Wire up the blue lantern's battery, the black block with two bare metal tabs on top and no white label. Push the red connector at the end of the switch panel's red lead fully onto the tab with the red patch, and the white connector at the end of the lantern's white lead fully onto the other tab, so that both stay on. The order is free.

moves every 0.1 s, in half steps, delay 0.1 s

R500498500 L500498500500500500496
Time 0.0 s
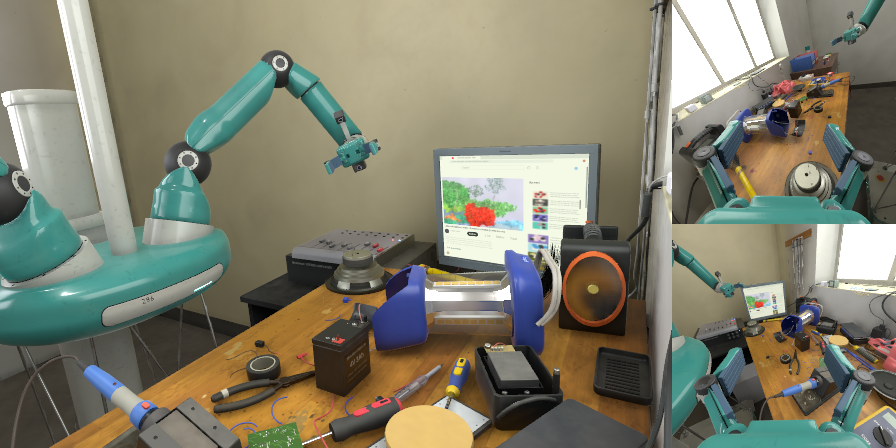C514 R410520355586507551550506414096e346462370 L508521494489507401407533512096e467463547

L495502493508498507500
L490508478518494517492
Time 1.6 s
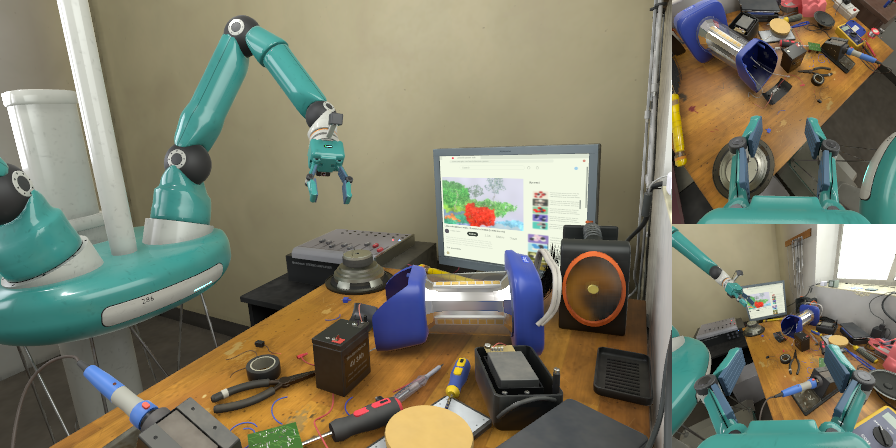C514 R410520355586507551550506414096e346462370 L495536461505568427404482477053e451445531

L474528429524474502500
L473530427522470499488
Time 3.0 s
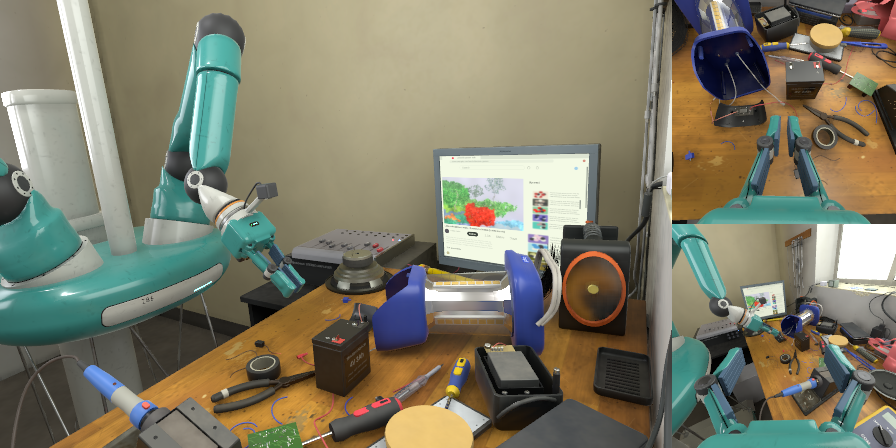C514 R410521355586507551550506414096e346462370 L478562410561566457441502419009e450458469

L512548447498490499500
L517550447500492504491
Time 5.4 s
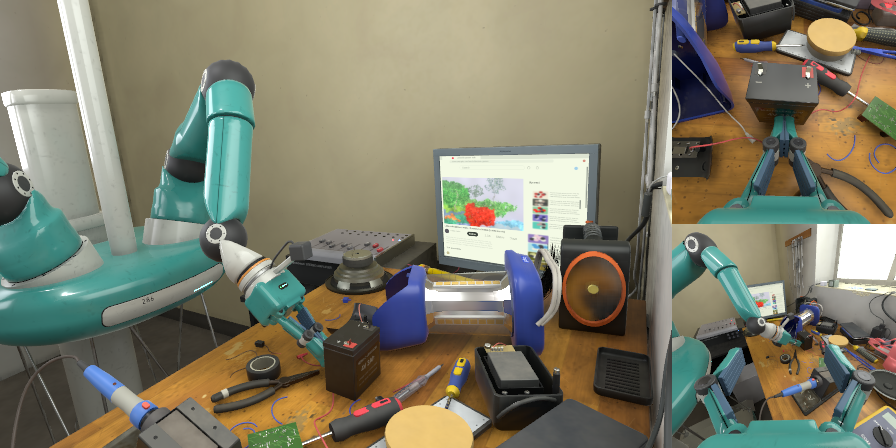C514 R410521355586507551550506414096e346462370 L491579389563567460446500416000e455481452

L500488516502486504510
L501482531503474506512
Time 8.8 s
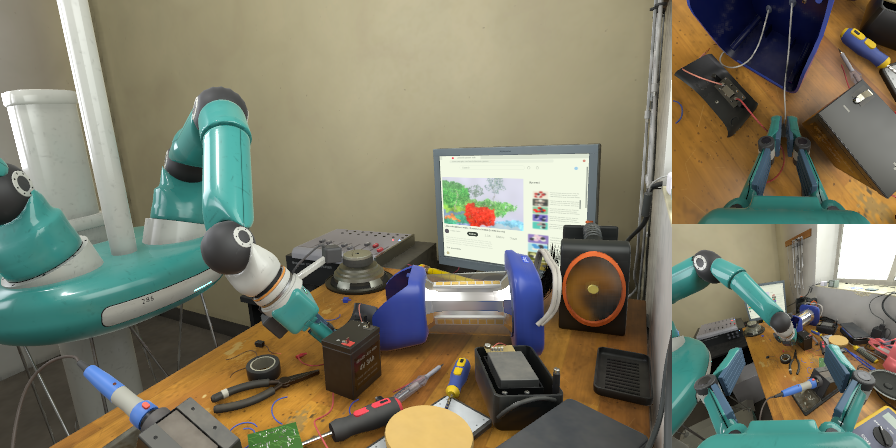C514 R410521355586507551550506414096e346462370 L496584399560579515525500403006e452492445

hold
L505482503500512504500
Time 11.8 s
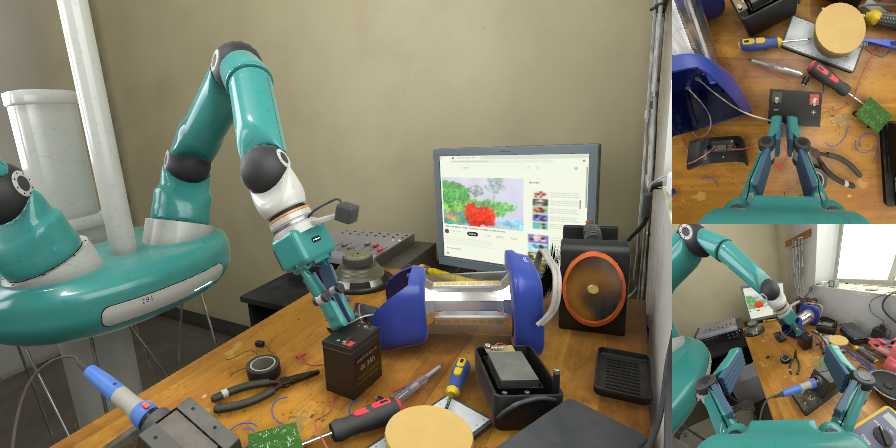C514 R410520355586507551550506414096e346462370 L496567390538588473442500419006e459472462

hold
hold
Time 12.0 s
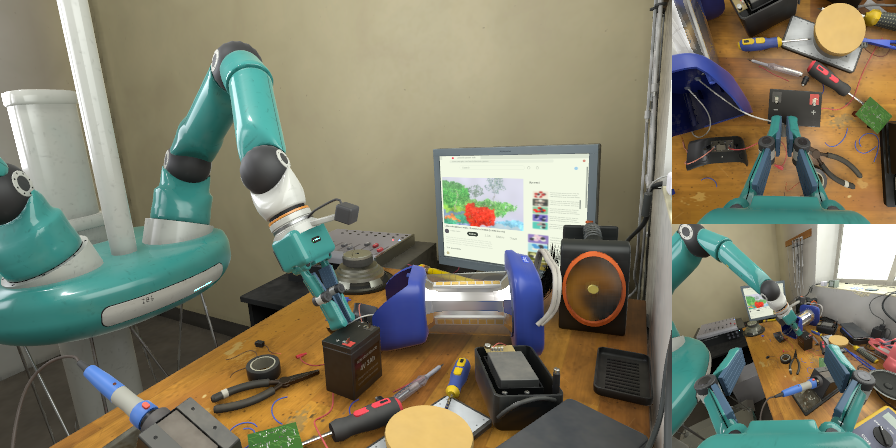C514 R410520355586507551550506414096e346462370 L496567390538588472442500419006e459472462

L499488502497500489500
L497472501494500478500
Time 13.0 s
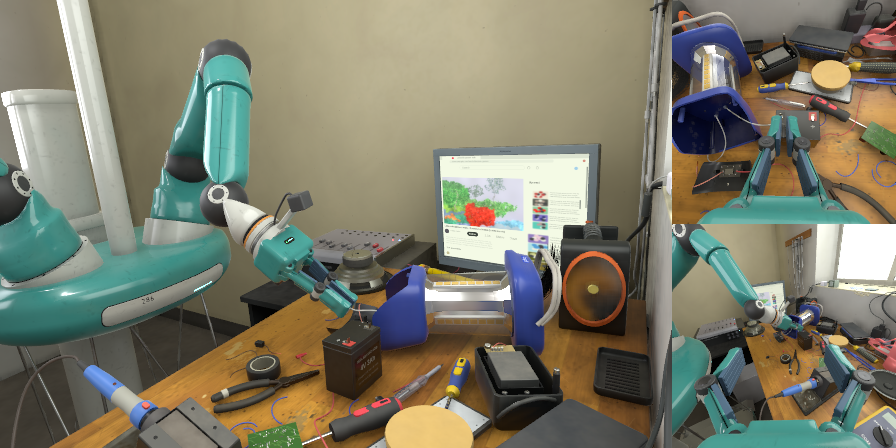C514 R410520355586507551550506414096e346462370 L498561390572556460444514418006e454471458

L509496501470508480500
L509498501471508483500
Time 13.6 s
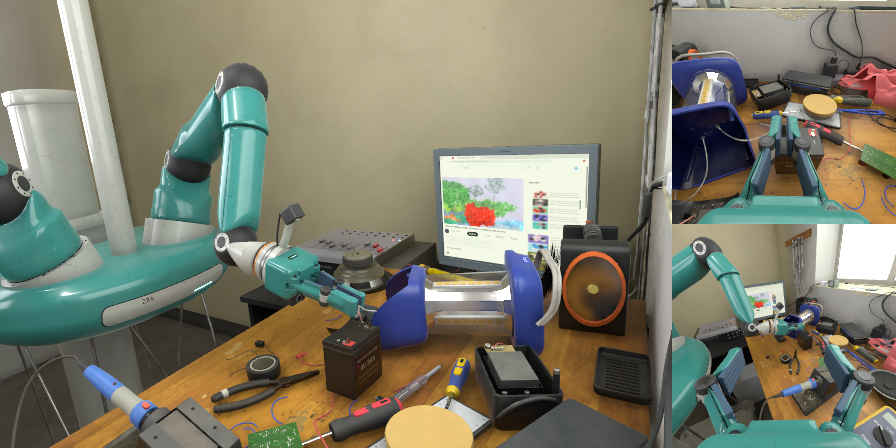C514 R410520355586507551550506414096e346462370 L501561389578523442440503420006e460482456

L514504496475502472500
L513504498476500474500
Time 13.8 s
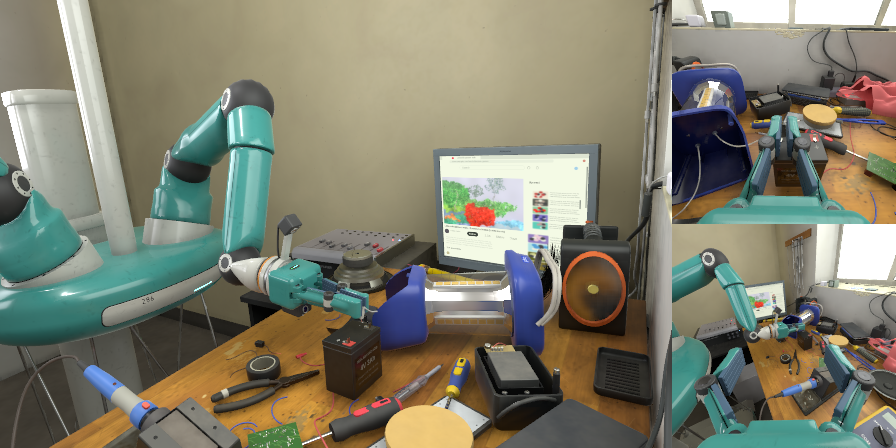C514 R410520355586507551550506414096e346462370 L503562389579508440439502421006e462490454

L506502501484500484500
hold
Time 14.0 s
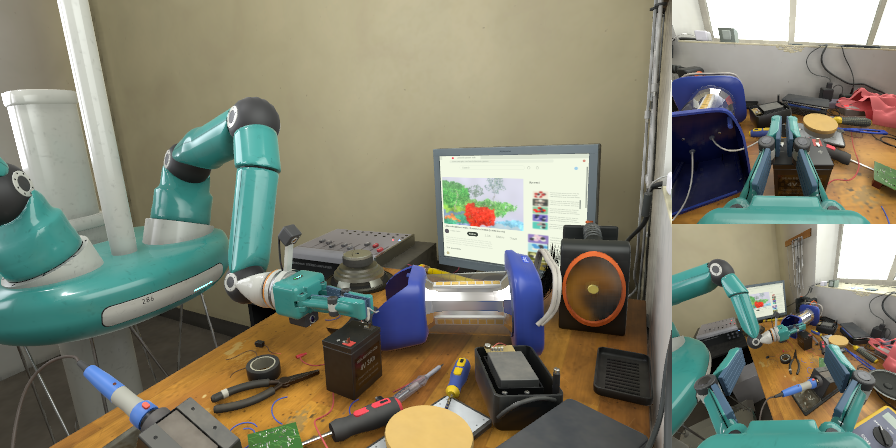C514 R410520355586507551550506414096e346462370 L504563388580497439439501420006e464497453

hold
hold
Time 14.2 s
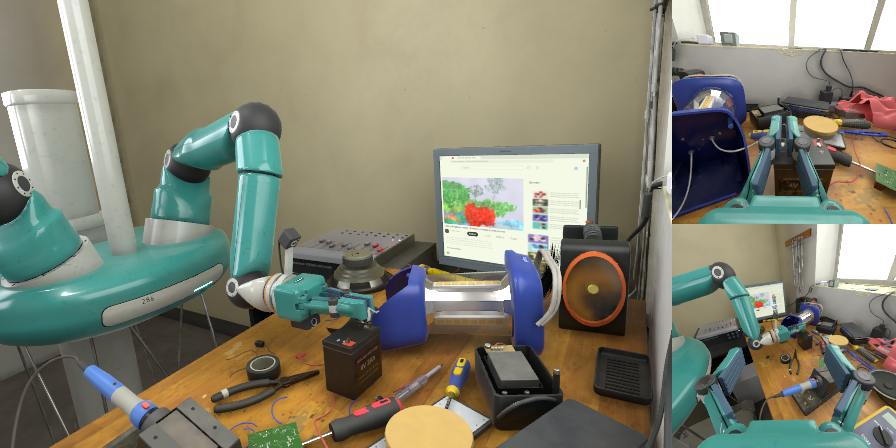C514 R410520355586507551550506414096e346462370 L504563389579495439439500421006e465500452

L500500500497500494500
L500504500491500488500
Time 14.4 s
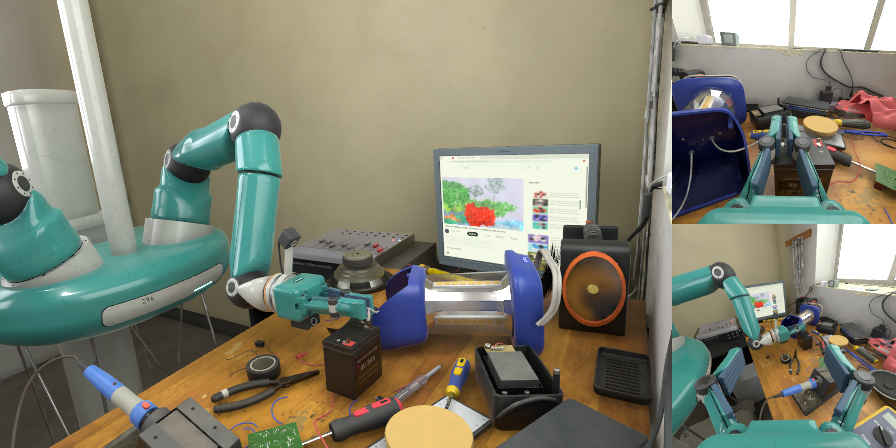C514 R410520355586507551550506414096e346462370 L504563388579494439439501421006e465500452

L499508502
L499506502
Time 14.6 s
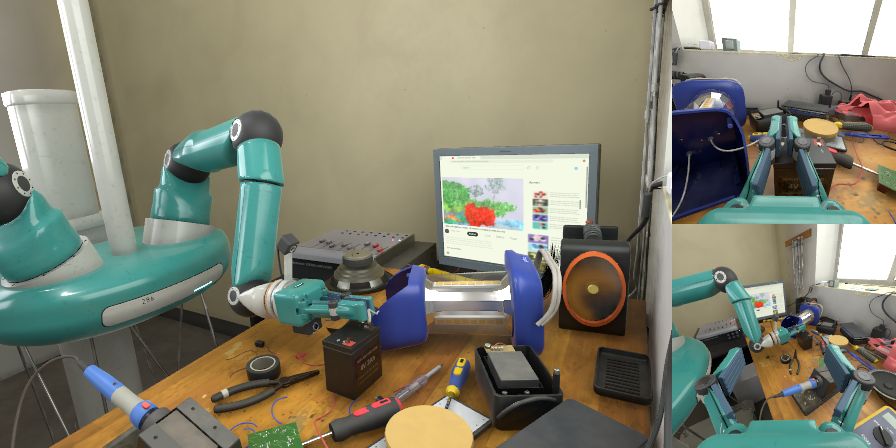C514 R410520355586507551550506414096e346462370 L504564388579489440439501421006e465503452

L499506502
L499508502
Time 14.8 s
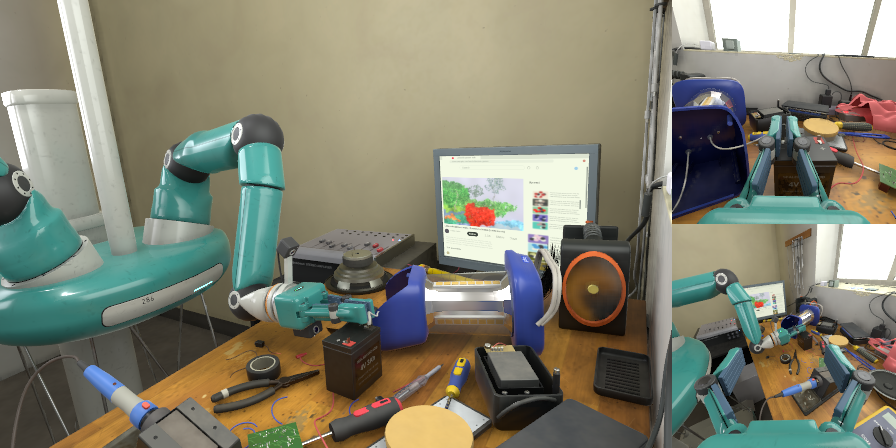C514 R410520355586507551550506414096e346462370 L504565388579489440439501421006e465505452

L500508500
L500506500
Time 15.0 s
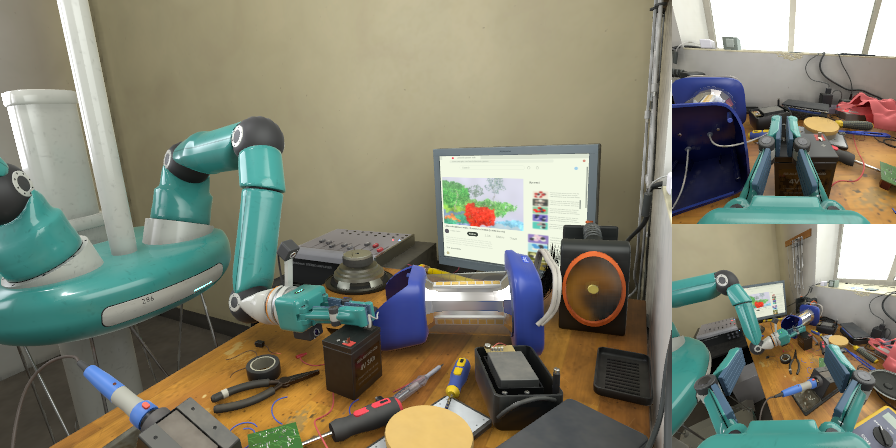C514 R410520355586507551550506414096e346462370 L504566389579489440439501421006e465506452

L499504502
L499508502
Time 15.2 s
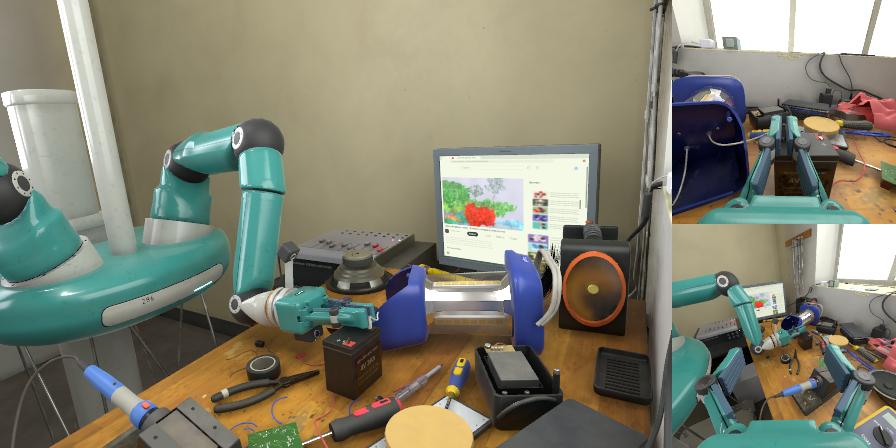C514 R410520355586507551550506414096e346462370 L504566389579488440439501421006e465507451

hold
hold
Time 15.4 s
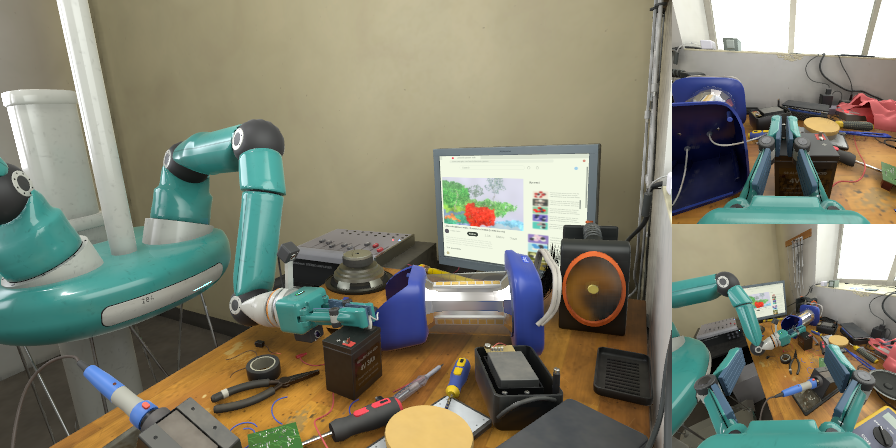C514 R410520355586507551550506414096e346462370 L504566389579487440439500421006e466507451

L500504500
L500500500
L498498499
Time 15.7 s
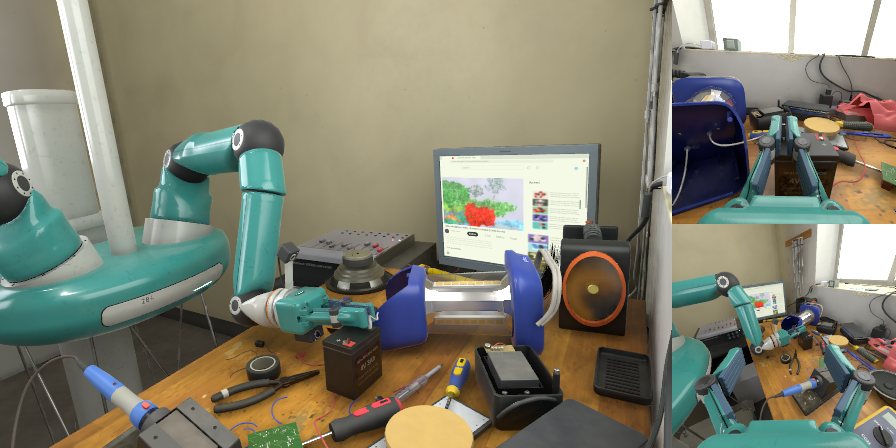C514 R410520355586507551550506414096e346462370 L504566389579487440439500421006e466507451

L498494499
hold
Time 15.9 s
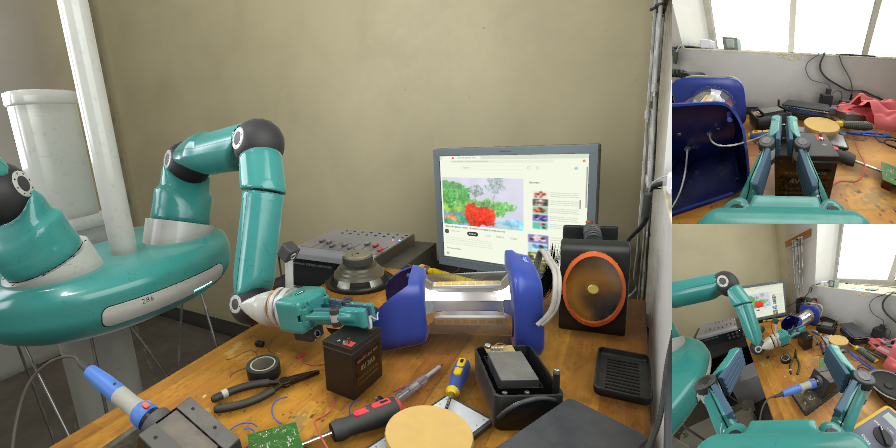C514 R410521355586507551550506414096e346462370 L504566389579488440439500421006e466507451

hold
hold
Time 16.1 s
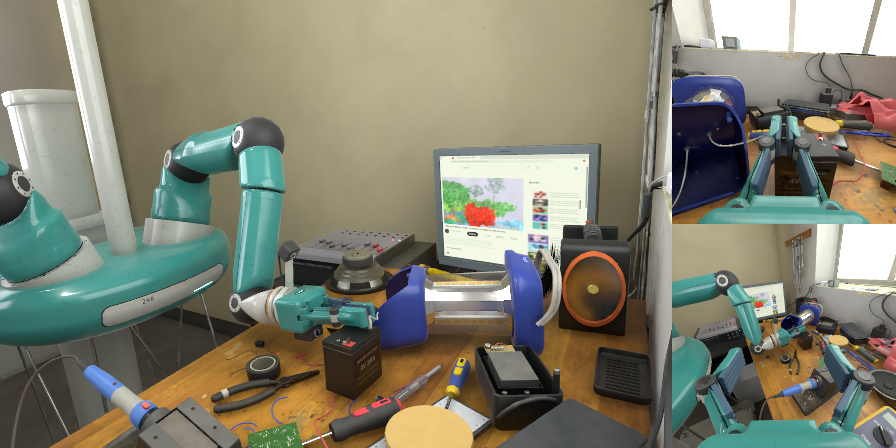C514 R410521355586507551550506414096e346462370 L504566388579489440439501421006e465506451

L500494500498500499508
hold
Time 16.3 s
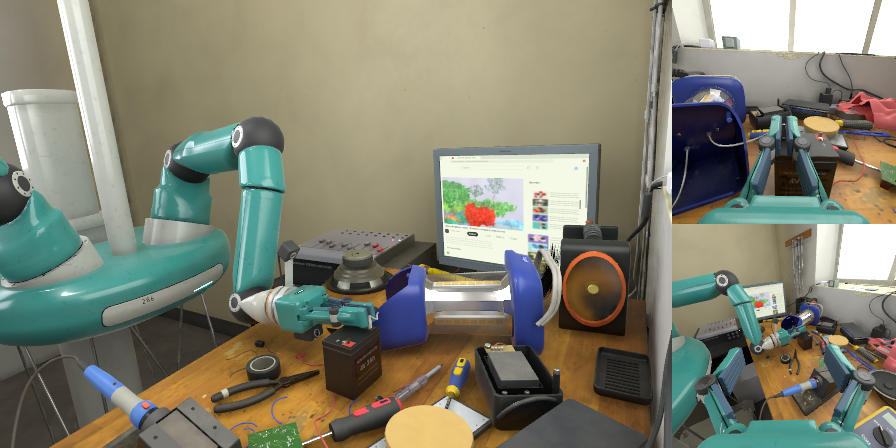C514 R410520355586507551550506414096e346462370 L504566388579489440439501421006e465506451

L500496500500500500500
hold
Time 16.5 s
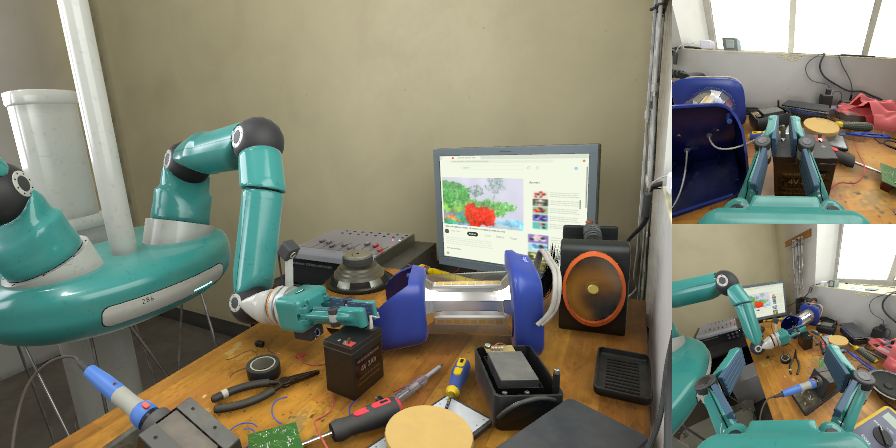C514 R410520355586507551550506414096e346462370 L504565388579488440439500421014e465506451

L493494505502500504500
L484484512507498511500
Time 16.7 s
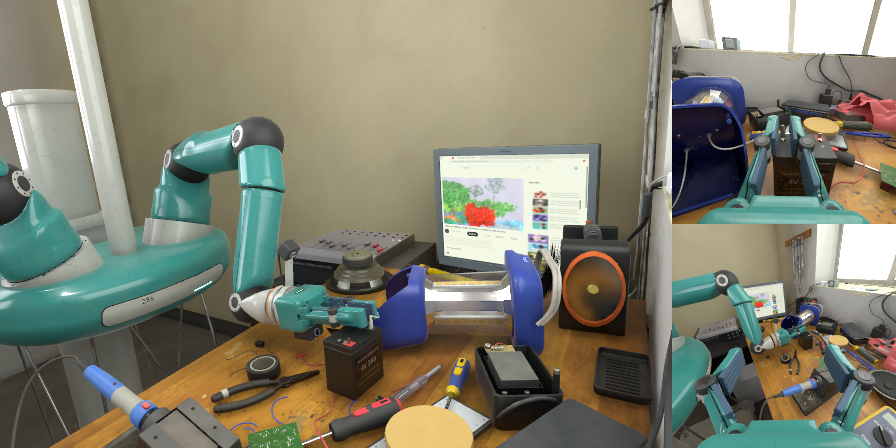C514 R410520355586507551550506414096e346462370 L504565388579488440439501421014e465506451

L479480516513496517503
L477480516516492521500
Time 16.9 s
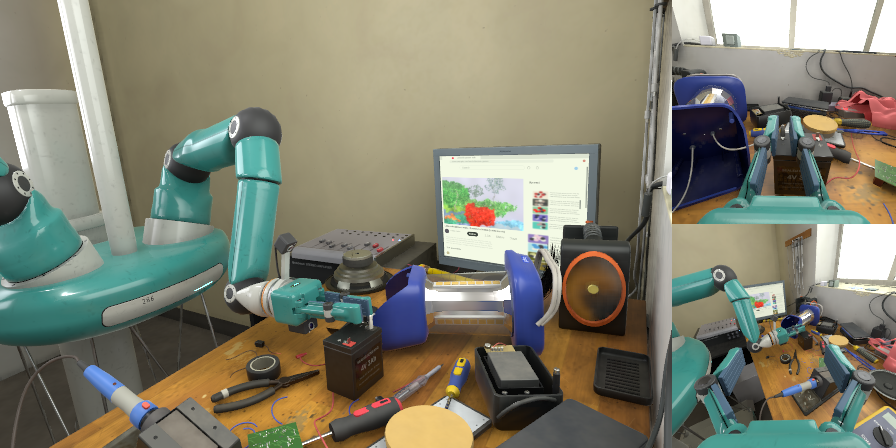C514 R410521355586507551550506414096e346462370 L503564389579493440440500420014e465502452

L477484516519490523500
L475488515518488524500
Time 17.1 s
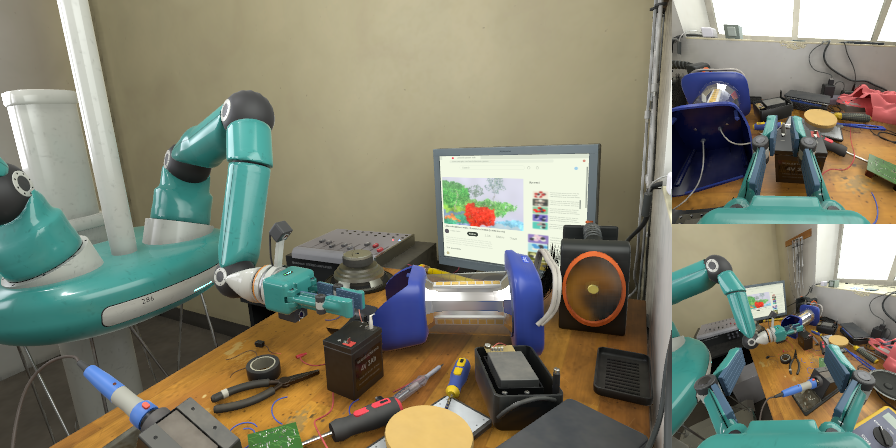C514 R410520355586507551550506414096e346462370 L500562391581502442442501419017e462494452

L475490515515482525500
L475494515515478522500
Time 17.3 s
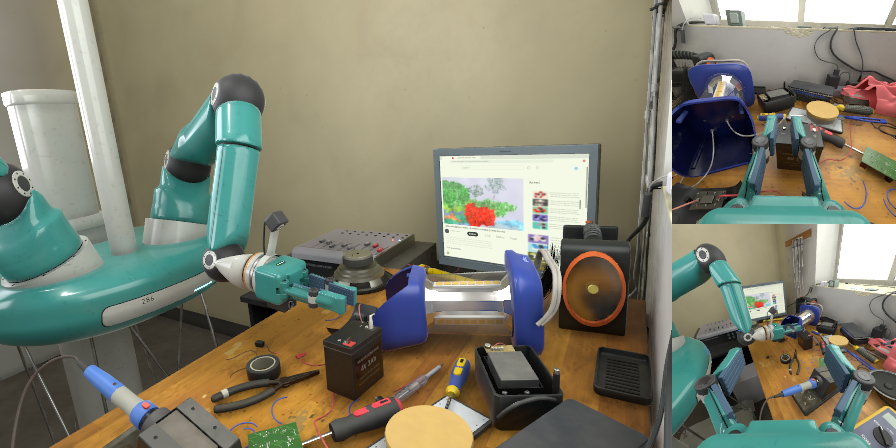C514 R410520355586507551550506414096e346462370 L497561393583517447446501416017e459487452

L476500514514476520500
L478504510510478515500
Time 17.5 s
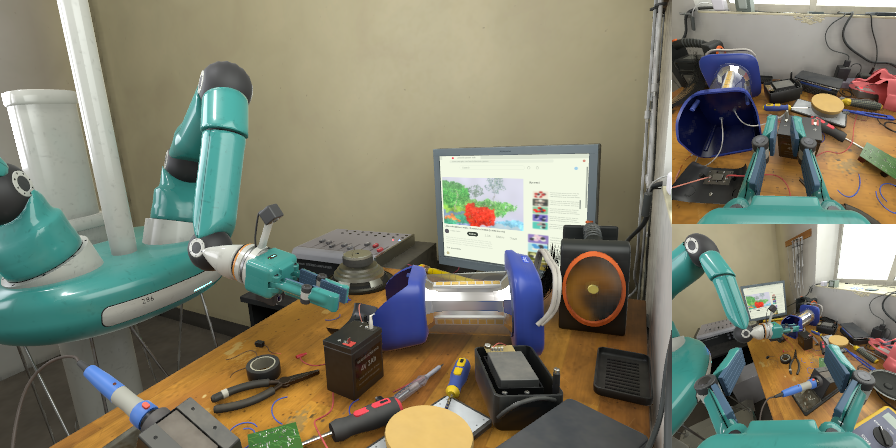C514 R410520355586507551550506414096e346462370 L495561395585524453452502412017e454481451

L485502505507484508500
hold
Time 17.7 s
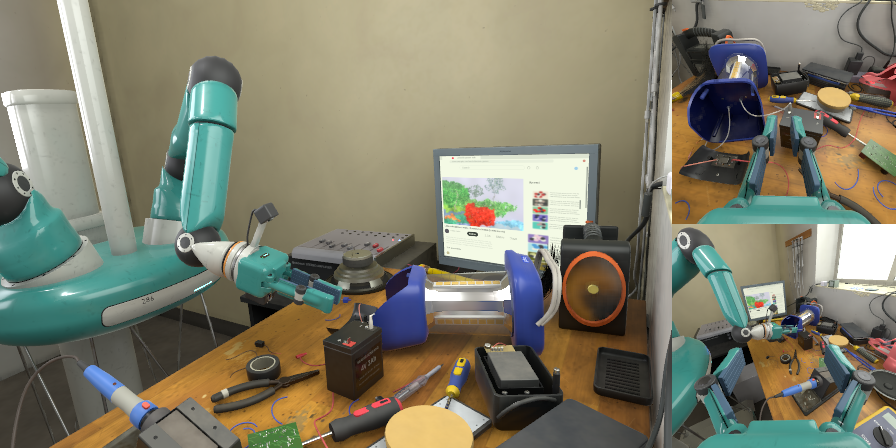C514 R410520355586507551550506414096e346462370 L493562396587531462459503409017e450479450

L500498500
hold
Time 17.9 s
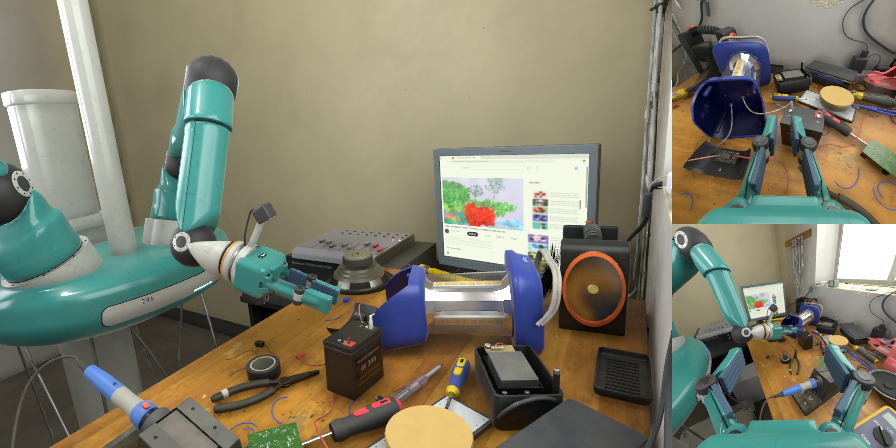C514 R410520355586507551550506414096e346462370 L492562396588533465462503408017e448479449

hold
L496496502506498513500
L493496505510494527500
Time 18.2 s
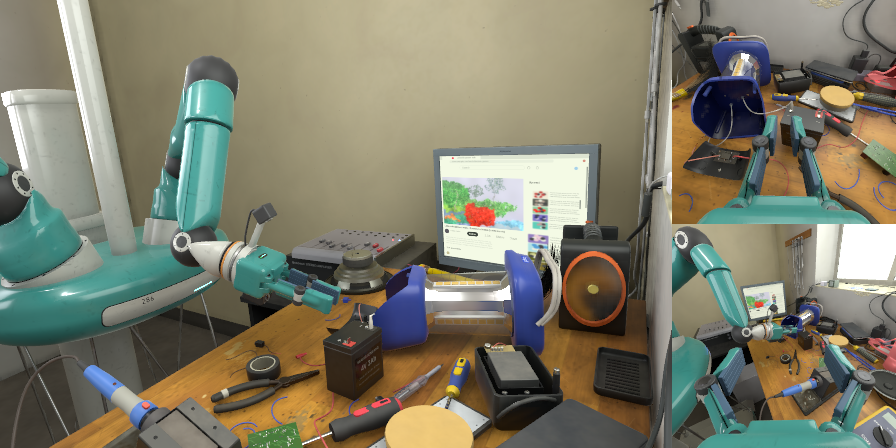C514 R410520355586507551550506414096e346462370 L492562396588533465462503408017e448479449

L490496506510492534500
L489500507510490534500
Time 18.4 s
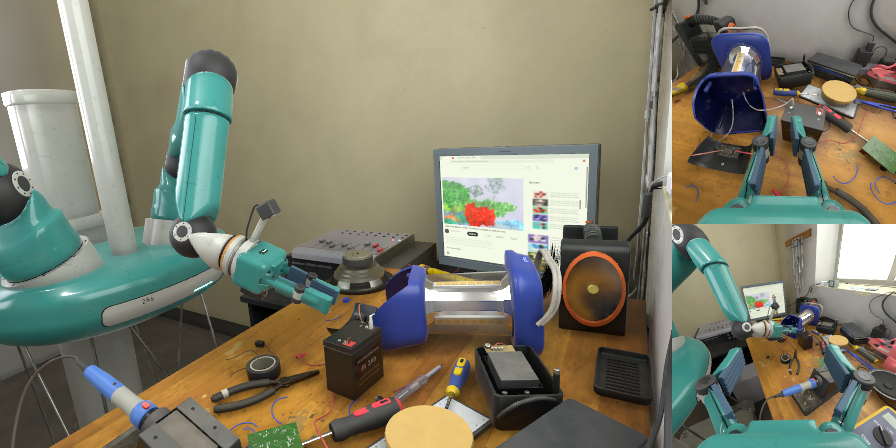C514 R410520355586507551550506414096e346462370 L491562396585542468463504407017e448475451

L490500506510486531500
L490504506510484531500
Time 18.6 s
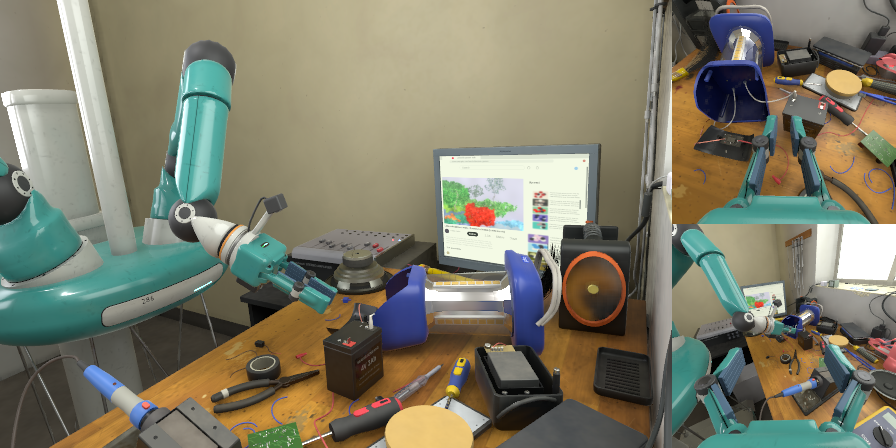C514 R410520355586507551550506414096e346462370 L491562397581551472466503406017e447471454

L490506506507480532500
L490506506505478528500
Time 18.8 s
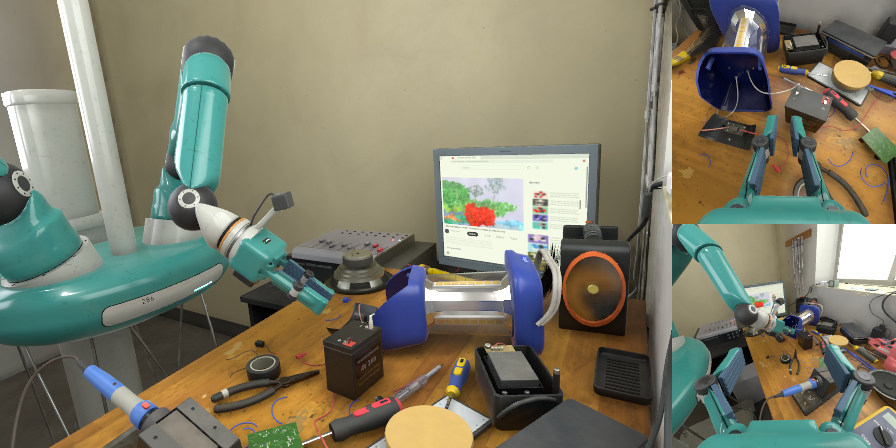C514 R410520355586507551550506414096e346462370 L489563398575564480472503404017e447470455

L489508507503476527500
L489512507503474527500
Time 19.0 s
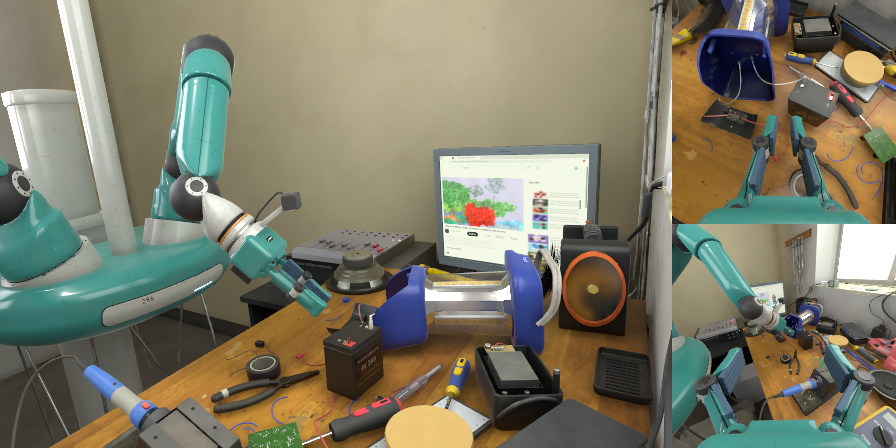C514 R410520355586507551550506414096e346462370 L488564398569572487480502402017e447469455

L489514507502472524500
L488516509500472521500
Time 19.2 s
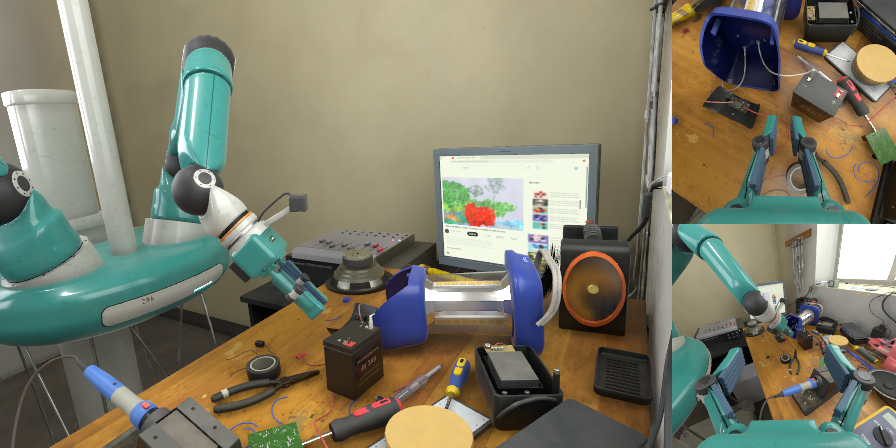C514 R410520355586507551550506414096e346462370 L487565399562578494489501401017e447470455

L488518509499470518500
L488520509497468517500
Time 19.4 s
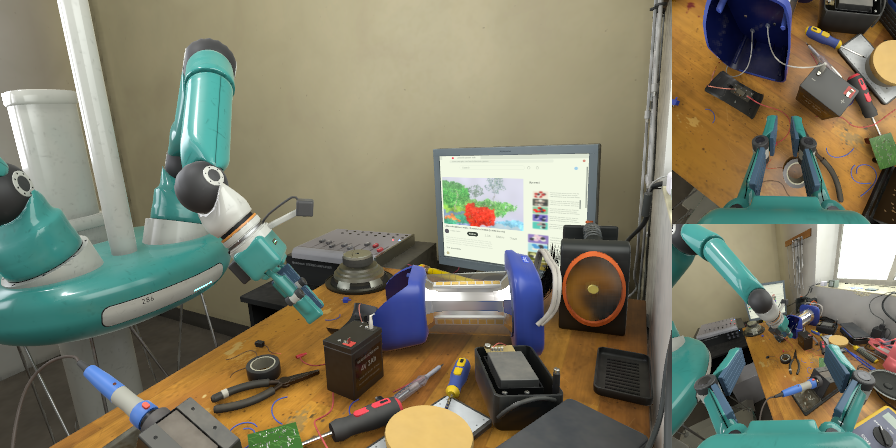C514 R410520355586507551550506414096e346462370 L486567400556583501500501400017e448471454

L487522511498466515500
L487522511497466512500
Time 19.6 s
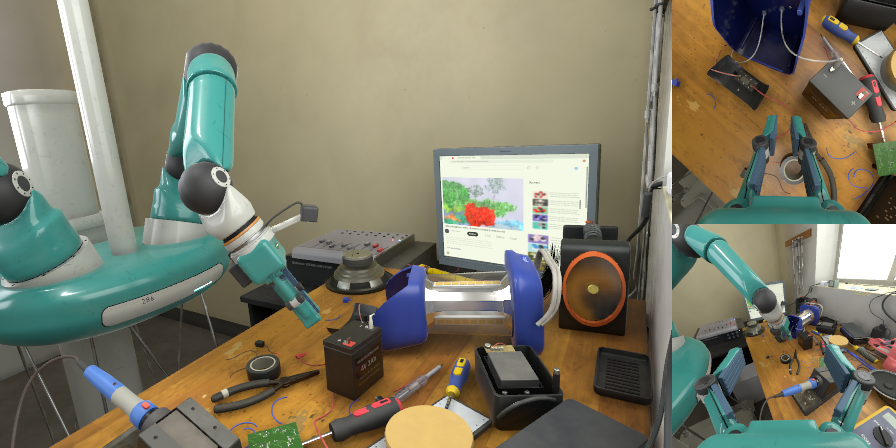C514 R410520355586507551550506414096e346462370 L484569401550587506512500401017e448474453

L487522511497466510500
L485526510496464507500
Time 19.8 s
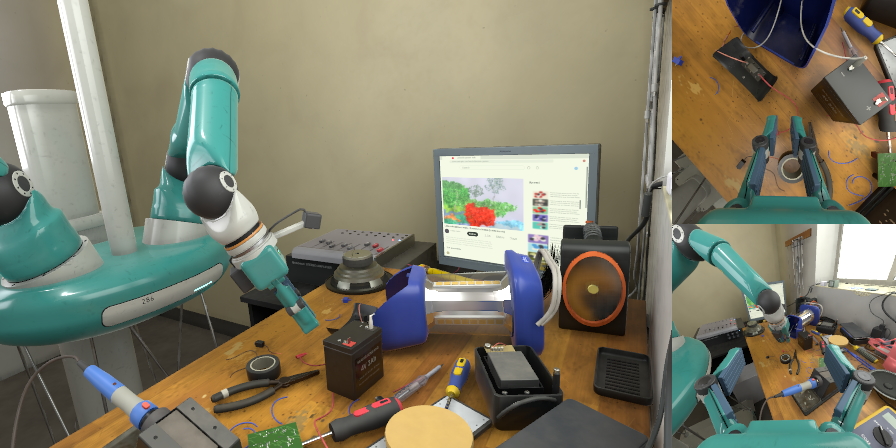C514 R410520355586507551550506414096e346462370 L483571401545588511522501402017e449476451

L485526510497464505500
L486526508498468503500
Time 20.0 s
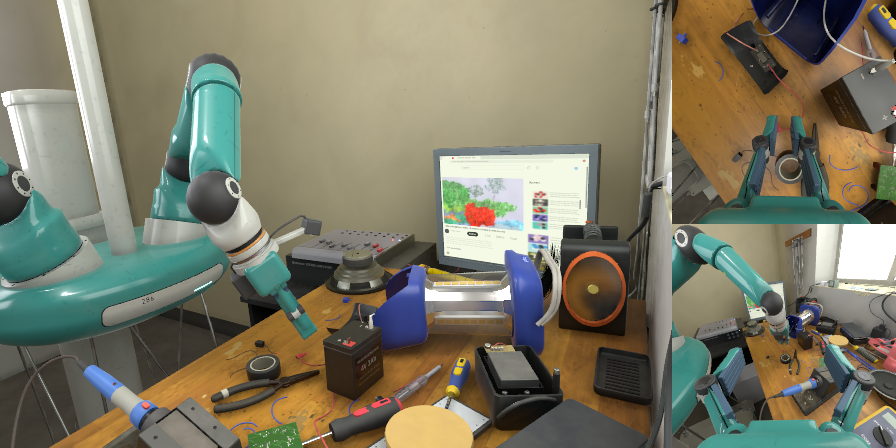C514 R410520355586507551550506414096e346462370 L481575403540590516538500407017e449479450

L492516507499480502500
hold
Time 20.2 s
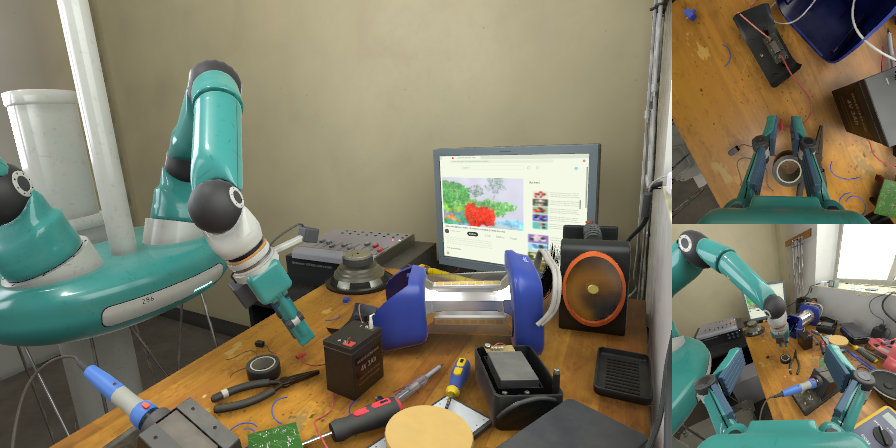C514 R410520355586507551550506414096e346462370 L480578404536591520549500413017e450482449

hold
hold
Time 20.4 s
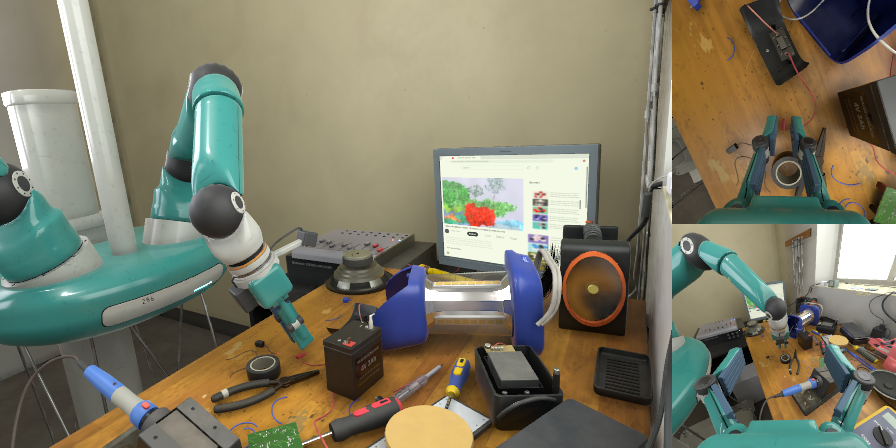C514 R410520355586507551550506414096e346462370 L480579404535591521552500414017e450482448

L503510502500500500497
L505524503
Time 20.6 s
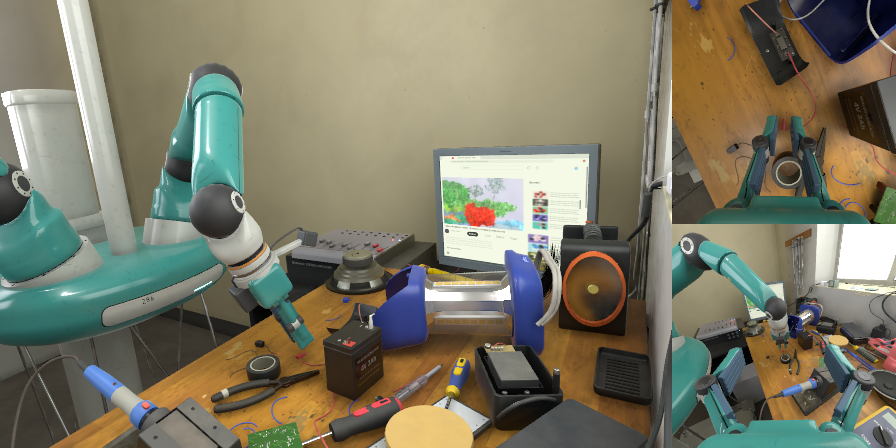C514 R410520355586507551550506414096e346462370 L480579404535591521552500414017e450482448

L503526502
L503518499
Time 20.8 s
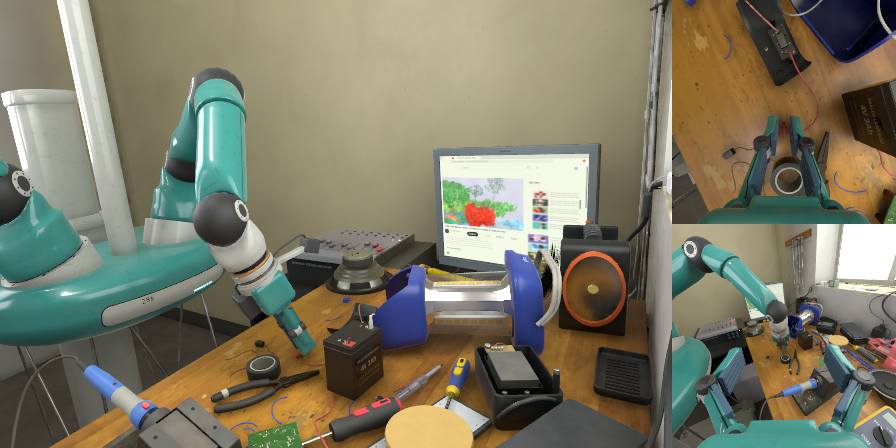C514 R410520355586507551550506414096e346462370 L480583404535591521552500414014e451484448

L500508500
L499502502
